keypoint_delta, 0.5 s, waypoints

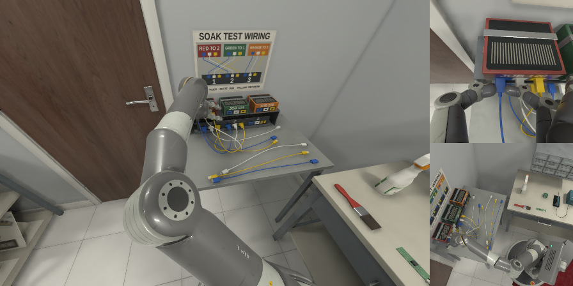R -86 419 674, -5 78 63, 99 -5 14, 14, tips 0 -21 157, 30 125 156, 0 16 160, -30 123 159. Base. Head 17 41. Camera 559, 1 67 74, 100 -1 0

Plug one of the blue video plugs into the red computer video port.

R499500500491500499512499501t500494500i500501499m500506500r500501499 B500500500
